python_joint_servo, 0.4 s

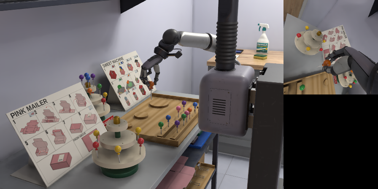R joints 134 74 75 134 -74 -67 20, 371 -110 298, 0 -1 -100, 73 68 -1, 17, tips 12 22 105, 21 51 106, 5 52 105, -9 36 47. Torso joints 826. Base. Camera -163 1025 676, 43 -84 -32, -90 -44 -3
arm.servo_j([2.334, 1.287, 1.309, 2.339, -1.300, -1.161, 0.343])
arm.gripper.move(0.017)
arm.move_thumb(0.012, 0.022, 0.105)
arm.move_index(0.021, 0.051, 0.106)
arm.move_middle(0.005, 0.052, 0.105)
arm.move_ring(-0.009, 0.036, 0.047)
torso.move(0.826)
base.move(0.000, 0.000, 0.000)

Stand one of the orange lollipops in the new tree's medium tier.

arm.servo_j([2.321, 0.872, 1.326, 2.266, -1.363, -0.999, 0.651])
arm.gripper.move(0.003)
arm.move_thumb(0.015, 0.044, 0.098)
arm.move_index(0.018, 0.038, 0.101)
arm.move_middle(0.005, 0.043, 0.101)
